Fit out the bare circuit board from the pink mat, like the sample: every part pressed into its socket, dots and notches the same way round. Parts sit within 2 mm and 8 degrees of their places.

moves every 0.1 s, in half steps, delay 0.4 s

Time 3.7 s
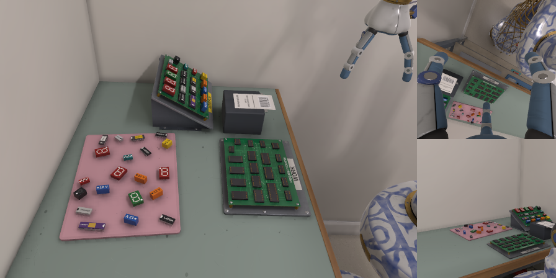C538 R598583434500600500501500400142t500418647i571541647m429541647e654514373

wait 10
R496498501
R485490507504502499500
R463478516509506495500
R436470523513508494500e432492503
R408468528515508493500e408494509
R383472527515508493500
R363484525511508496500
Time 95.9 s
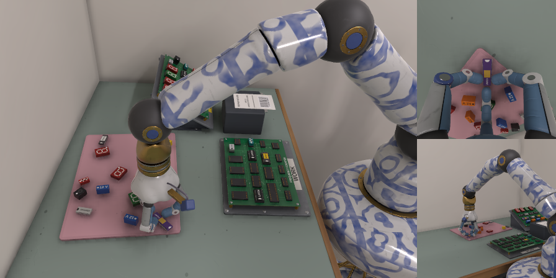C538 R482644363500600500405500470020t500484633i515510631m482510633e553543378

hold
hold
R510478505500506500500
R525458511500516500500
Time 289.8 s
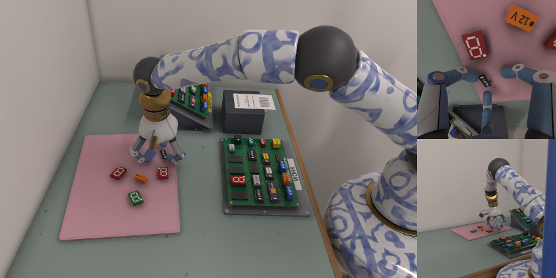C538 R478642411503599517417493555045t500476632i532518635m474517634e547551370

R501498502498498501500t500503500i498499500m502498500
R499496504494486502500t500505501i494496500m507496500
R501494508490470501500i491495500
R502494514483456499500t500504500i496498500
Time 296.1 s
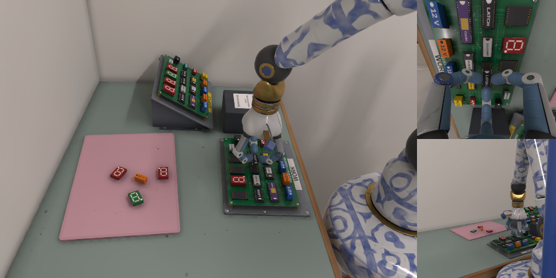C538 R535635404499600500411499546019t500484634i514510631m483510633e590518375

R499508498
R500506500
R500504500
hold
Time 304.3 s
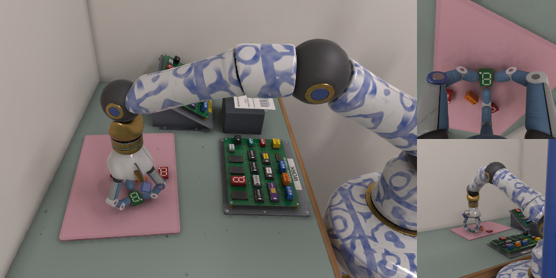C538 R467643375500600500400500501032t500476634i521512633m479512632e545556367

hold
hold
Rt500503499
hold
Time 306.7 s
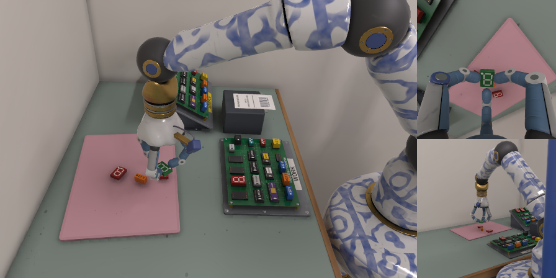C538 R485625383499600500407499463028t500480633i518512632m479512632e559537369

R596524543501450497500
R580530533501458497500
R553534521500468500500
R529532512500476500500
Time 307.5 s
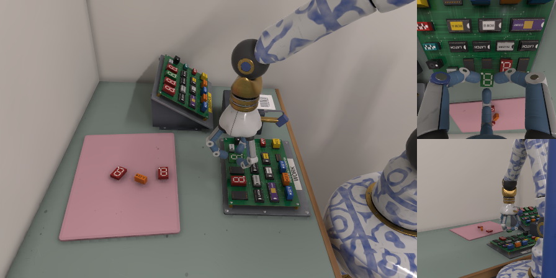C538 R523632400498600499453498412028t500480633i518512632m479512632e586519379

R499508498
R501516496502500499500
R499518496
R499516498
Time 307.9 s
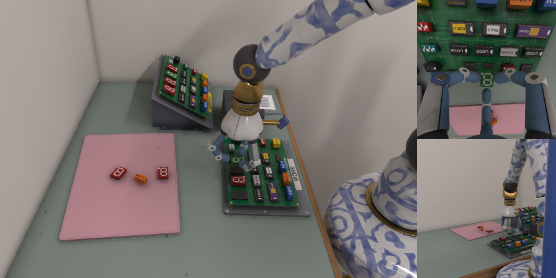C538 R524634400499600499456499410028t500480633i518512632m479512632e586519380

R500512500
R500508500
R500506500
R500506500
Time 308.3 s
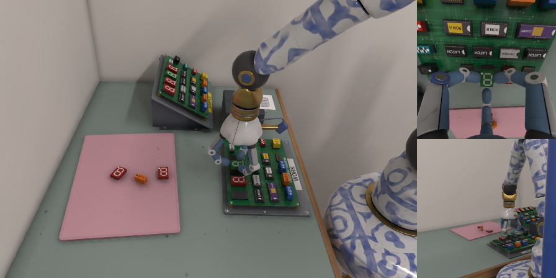C538 R524637399499600500456500410028t500480633i518512632m479512632e584520380

hold
hold
hold
Rt500501499i499498499
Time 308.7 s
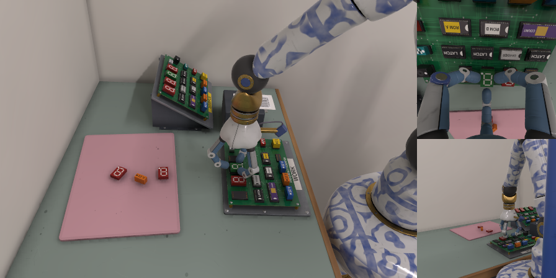C538 R524639399499600500455500410028t500480633i518512632m479512632e583521380

Rt500500499i499500500
R500500500t500499500i501501500m499501500
Rt500498500i502501500m498501500
R499496498t500496500i503501500m497501500
R499492498t500496500m499500500
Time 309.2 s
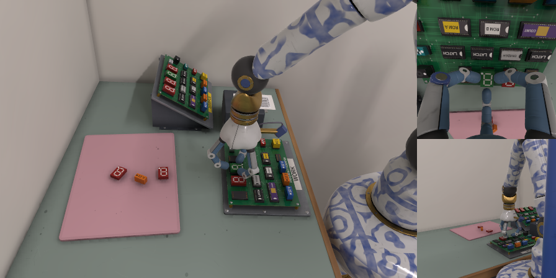C538 R524639399499600500455500410029t500480633i518512632m479512632e582521380

R500488500t500497500i502500500
R501488502
R500492500
hold
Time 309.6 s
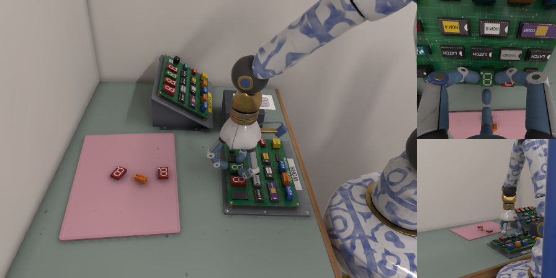C538 R524638399499600500455500410034t500477633i520513632m477513632e582521380

hold
hold
R503500501t500506500i496497500m505497500
R506500500501500497500t500512500i491494500m509495500
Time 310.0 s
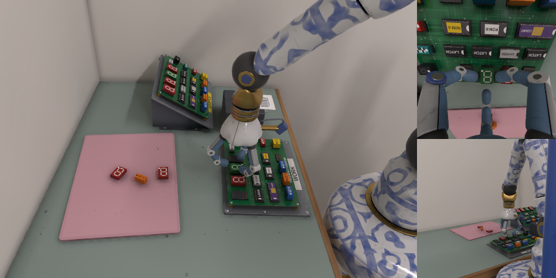C538 R524637399499600500455500410035t500475633i522513632m477513632e584520380

Ri490494500m510494500
Rt500500499i499499499m502499499
Rt500501498i496497497m505497497
Rt500502500i498498500m503498500
Rt500503501
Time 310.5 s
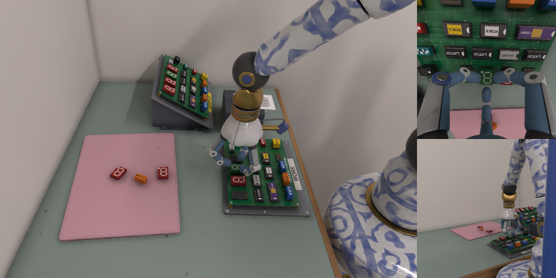C538 R525637399500600501455501410021t500483633i516510632m483510633e584520380

Rt500499501i500500501m500500501
R500500500t500503498i496498497m504498497
R500502500t500501499i499500499m501499499
R500506500t500503499i496498499m504498498
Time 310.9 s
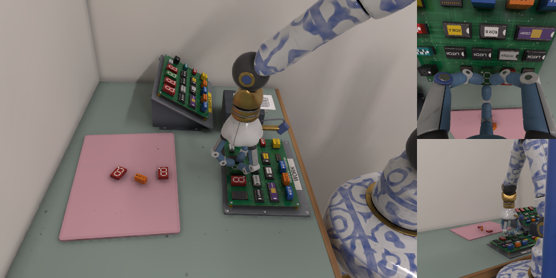C538 R525637399500600501455501410012t500486632i512507631m488507632e584520380

R500510500t500504498i494497497m506497497
R500516500t500505497i493496496m507496496
R500520500t500498502i503502503m496502503
R500522500
R500528500t500495504i505503504
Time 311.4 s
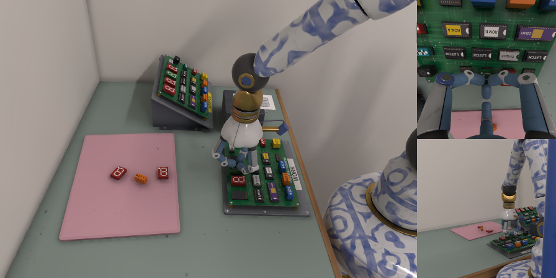C538 R525638399500600501455501410006t500488631i509505630m491505630e583520380

R500528500t500495505i505504505m495504505
R500526500t500494507i506504507m494505507
Rt500495505i504503505m496503505
Rt500498503i500500502m500501502
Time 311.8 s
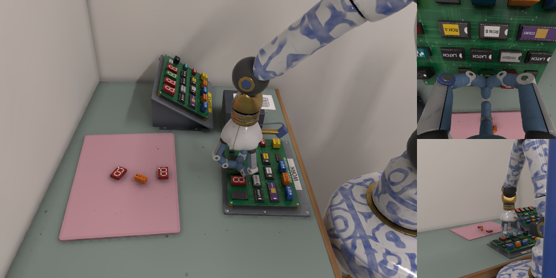C538 R525639399500600501455501410001t500491628i508504628m493503628e582521380

R500522500t500499502i499499501m502500501
R500506500t500498503i500500502m500501502
R500490500t500496504i503502504m496503504
R500478500t500494505i505504505m494504505
R502470499i505503503m495504503
R500466500m497502502
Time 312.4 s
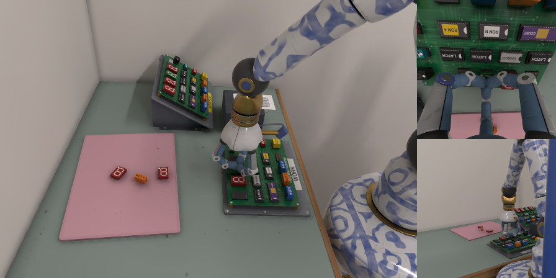C538 R525640399500600501455501410002t500491628i508504627m493503627e582521380

R500466500t500499500
R500478500
R500492500
hold
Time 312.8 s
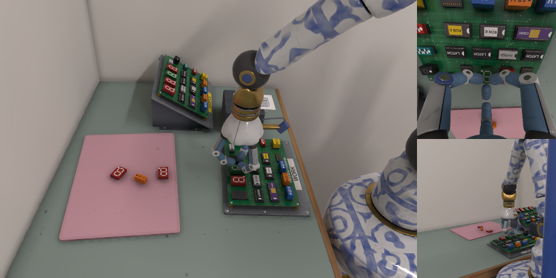C538 R525635399500600501455501410013t500485633i512507632m488507632e585520380

hold
R485488501500516500500t500498500i502502500m497502500
R466476498500534500500t500492500i507504500m492504500
R440474496498552501500t500492500i508504500m492504500
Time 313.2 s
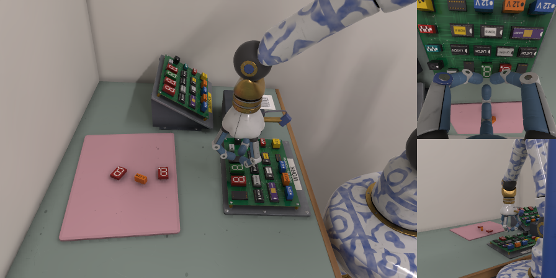C538 R525631399500600501456501410015t500484633i513507632m487507633e587519379

R421480496498566501500t500494500i506503500
R404486495498576501500e431536482
R394490497499584503500m499501500e424544478
R391496495499586503500e420552482
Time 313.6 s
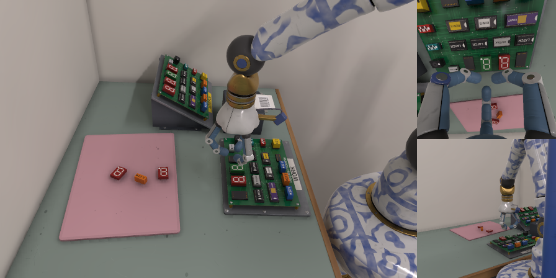C538 R520628399500600501441501419024t500479633i517510632m482510633e586519379

R391500495497586503500e422558485
R389506496497586505500
R389510496499586504500
R391516495502586506500
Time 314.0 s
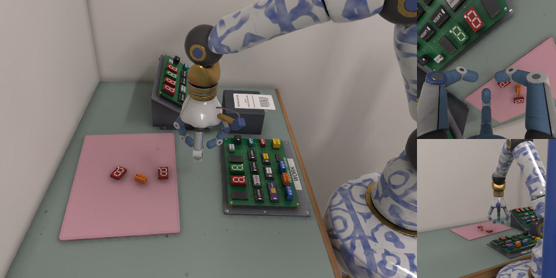C538 R499625398500600499406500465033t500475633i521512632m479512633e572526376

R394520497502586506500
R407528499500578506500
R422534500499568504500
R448536500501552504500
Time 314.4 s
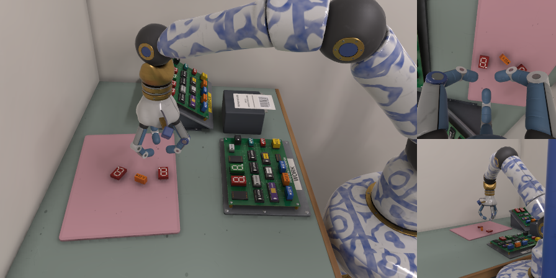C538 R476626396498600499404498527033t500475633i521512632m479512633e555541373

R473534500501534504500
R490518501499518504500
hold
R499500503
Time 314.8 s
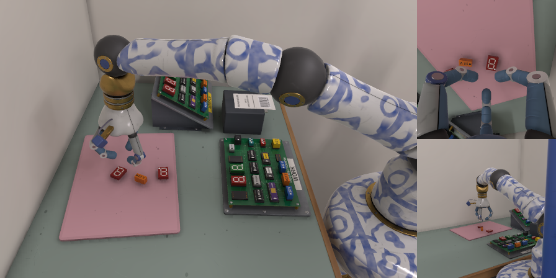C538 R458633395497600502431497572033t500475633i521512632m479512633e540563376

hold
R500502500
R502510499
R504520499
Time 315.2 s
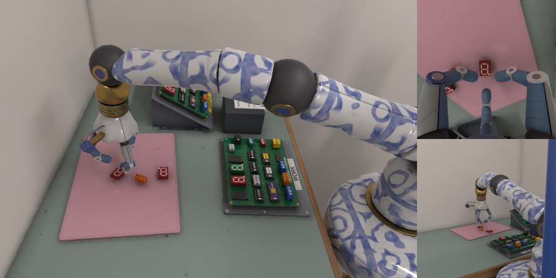C538 R455636395495600502440495580033t500475633i521512632m479512633e538569377

R502524499
R500524500
R500520500
R500516500
R500508500
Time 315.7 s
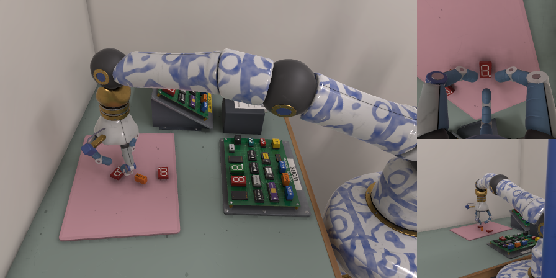C538 R456639395495600502440495580033t500475633i521512632m479512633e538569376

hold
hold
Rt500503501i498499501
Rt500501502
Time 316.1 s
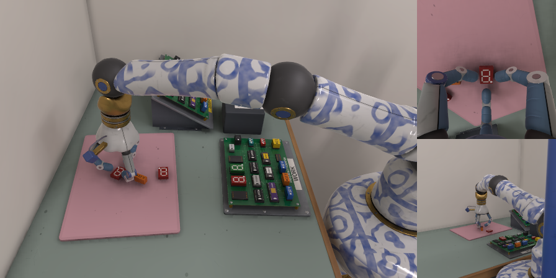C538 R456643395495600502440495580033t500475633i521512632m479512633e538570376

Rt500503501i497499499
Rt500504499i497499499
Rt500504499i497498499
Rt500504499i497498499
Rt500504498
hold
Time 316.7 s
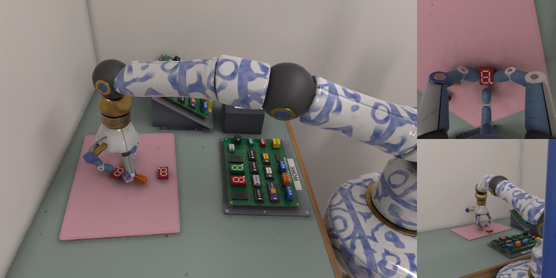C538 R456643395495600502440495580031t500477634i520511633m479512633e538570376

Rt500504499i498497498
Rt500504499
hold
hold
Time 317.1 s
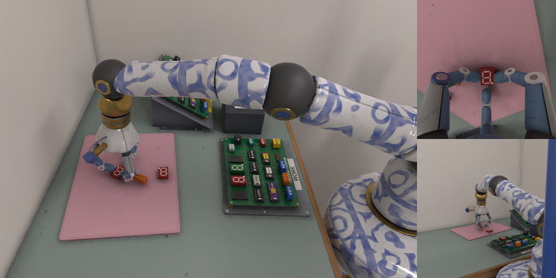C538 R456643395495600502440495580029t500480634i518512633m479512633e538570376

R500496500
R500488500
R501472502
R501460502
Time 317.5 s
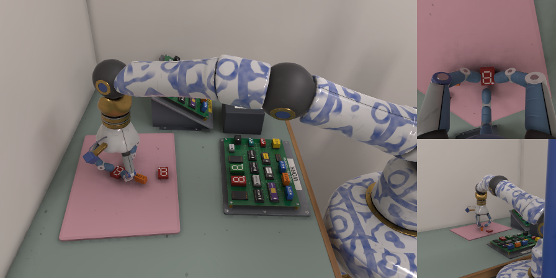C538 R456643395495600502440495580029t500481634i519513633m479512633e538570376

R500470500
hold
R500498500
hold
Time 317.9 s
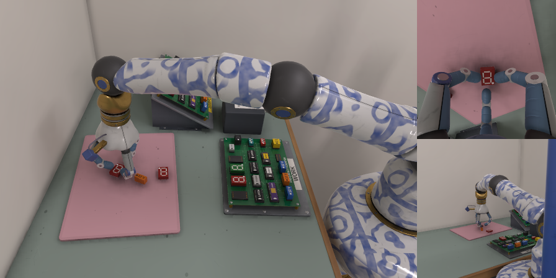C538 R456640395495600502440495580029t500481634i519513633m479512633e538569376

R502498499500502500500
R503496501500512500500
R508494504500524500500
R513494508500538500500
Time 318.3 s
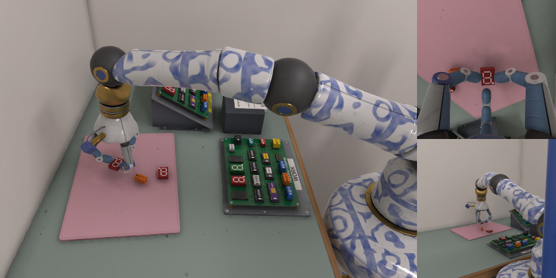C538 R456637395495600502440495580029t500481634i519513633m479512633e538568377

R521494512500550500500
R524494515500558500500
R526498515500560500500
R526502515501562497500
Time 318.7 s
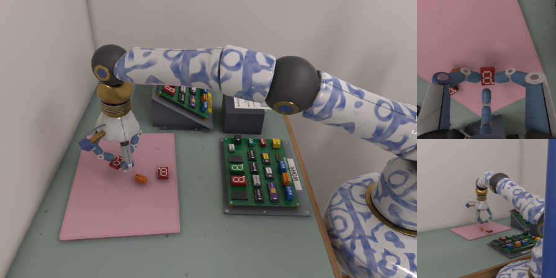C538 R457636396495600503450495587029t500481634i519513633m479512633e539567376

R526506517501562497500
R523508513500558500500e505494482
R518510511500550500500
R511512507502538499500
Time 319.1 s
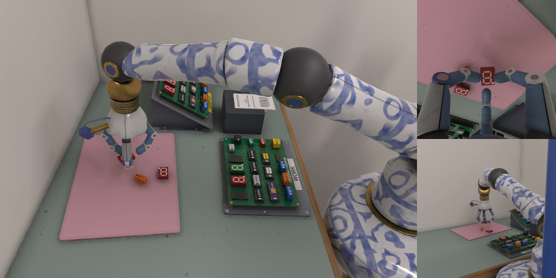C538 R462635399497600504491496600029t500481634i519513633m479512633e541562373

R506518504502526499500
R503522501500512500500
R502524499
R500520500500500500500
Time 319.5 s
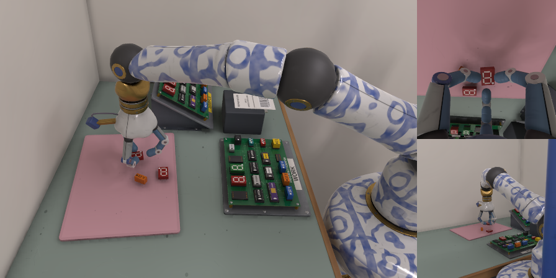C538 R466637402499600505531495595029t500481634i519513633m479512633e542561370

R500514500
R500508500
hold
hold
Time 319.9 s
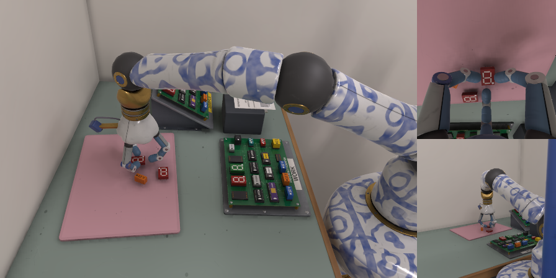C538 R467642402500600506539495592029t500481634i519513633m479512633e541562369

Rt500501499i499498499
Rt500499500i500499500
Ri501500500m499501500
Rt500498500i502501500m498501500
Rt500497500i503502500m497502500
Rt500495500i503502500m497502500
Rt500495499i501500500m499500500
Rt500497499m501499500
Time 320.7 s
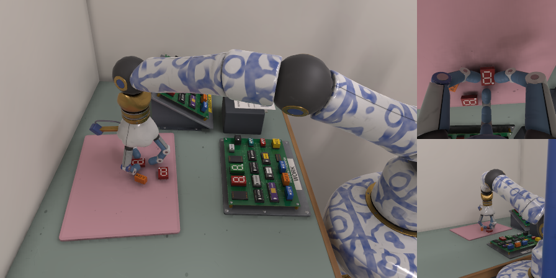C538 R467643402500600506539495592029t500480634i519512633m478512633e541563369

Ri500499500m502499500
hold
R500496500
R500490500
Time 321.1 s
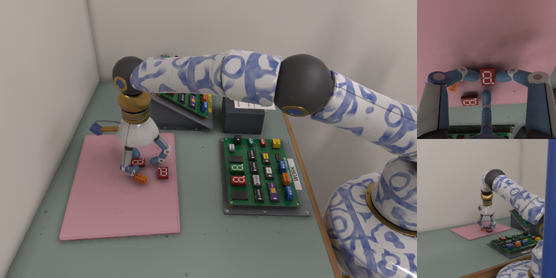C538 R467643402500600506539495592037t500475634i522514633m475514633e541563369

R500478500
R500466500
R501468502
R500482500
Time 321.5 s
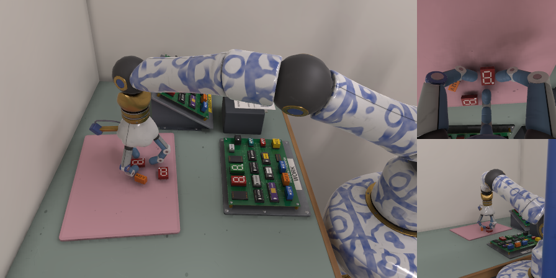C538 R467643402500600506539495592036t500474633i522513633m477513633e541563369

R500494500
hold
hold
R500500500498484501500
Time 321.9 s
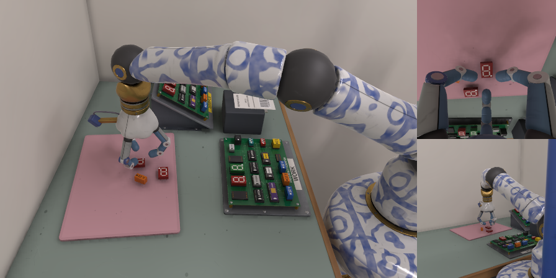C538 R467637402499600506539495592036t500474633i522513633m477513633e542561370

R500500500498464501500
R500498500500444500500
R498498501499430498500
R498498501497420499500
R496498501498412501500
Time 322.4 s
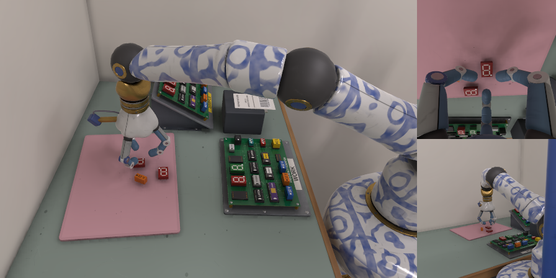C538 R467637402499600505535495594036t500474633i522513633m477513633e542560370

R497498499500408500500
R498500501499410498500
R496500501499410498500
R496500501499410498500e497504516
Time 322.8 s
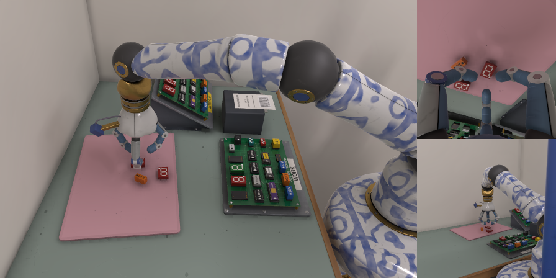C538 R466637402498600503486496599036t500474633i522513633m477513633e543558373

R496500499499410498500
R496500499499408498500
R498500501499408498500
R498500501499410498500
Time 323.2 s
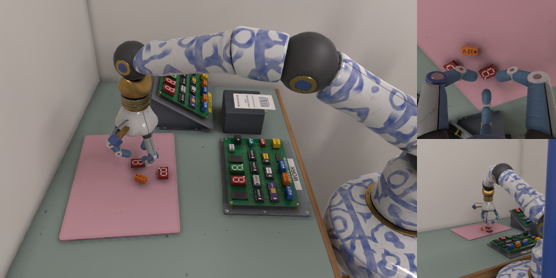C538 R465637402497600501427497568036t500474633i522513633m477513633e544557377

R496500499500410500500
R496502501502410499500
R498502501502410499500
R497502499501410497500
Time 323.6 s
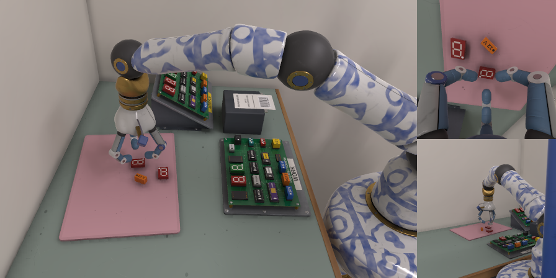C538 R465637402498600499400498508036t500474633i522513633m477513633e543558381

R499502498501418497500
R500502500500430500500
R500500500500446500500
R500500500500462500500
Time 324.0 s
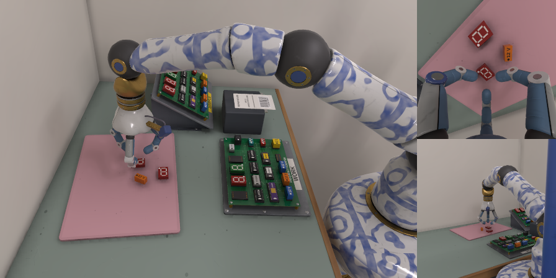C538 R464637402499600499417499444036t500474633i522513633m477513633e543559384

R500500500500480500500
hold
hold
hold
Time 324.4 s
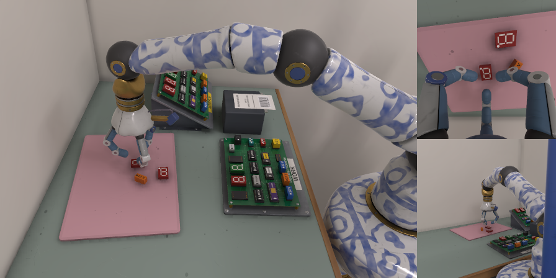C538 R464637402500600500456500410036t500474633i522513633m477513633e543560386

R496506499
R494514500501502502500
R496522499
R500522500
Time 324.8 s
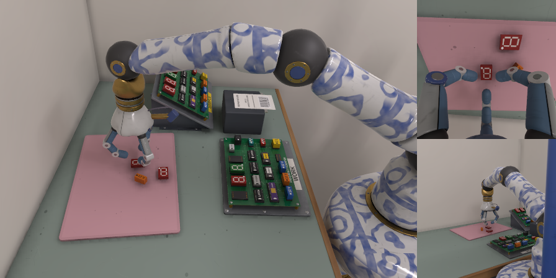C538 R464637402500600500465500406036t500474633i522513633m477513633e543560387

R500520500
R500514500
R502508499
hold
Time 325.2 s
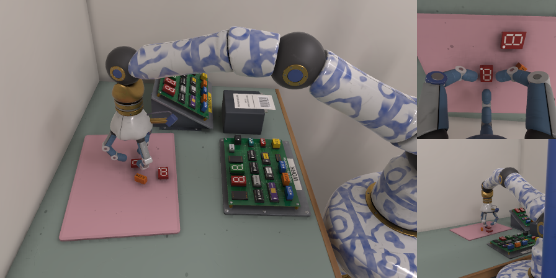C538 R463641402500600500464500407036t500474633i522513633m477513633e542561387

hold
hold
Rt500501502i499499501
hold
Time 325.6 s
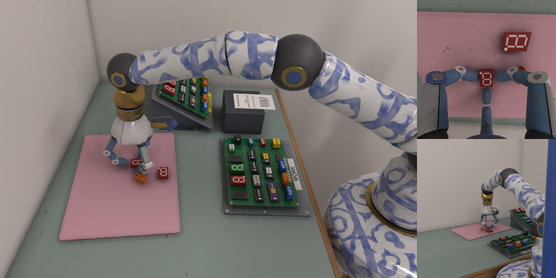C538 R463643402499600500464500407036t500474633i522513633m477513633e542562387

Rt500504499i497498499
Rt500504499
Rt500504499i497498499
Rt500504499i497498499
Rt500504499i497498499
Rt500504499
Rt500504499
Rt500504498
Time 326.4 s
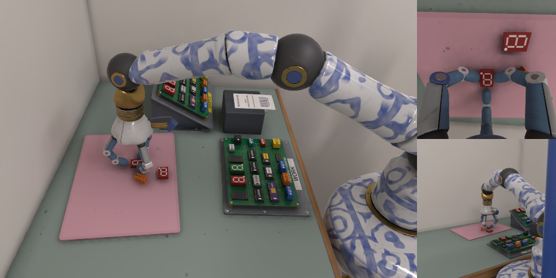C538 R463643402499600500464500407031t500479633i519511632m477513633e542562387

Rt500504498
hold
hold
R500496500
R500488500
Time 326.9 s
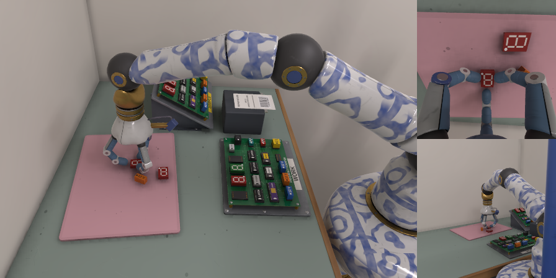C538 R463643402499600500464500407030t500480634i519512633m477513633e542562387

R500468500
R500454500
R500466500
R500486500
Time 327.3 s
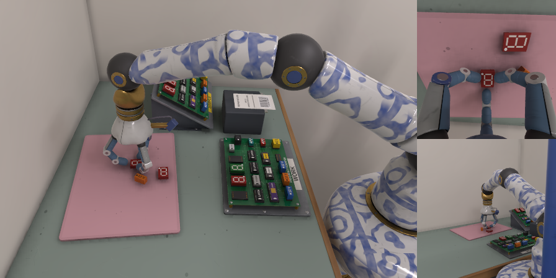C538 R463643402499600500464500407030t500481634i519513633m477513633e542562387

hold
hold
R511482501e508484491
R524462503500502500500e520460489
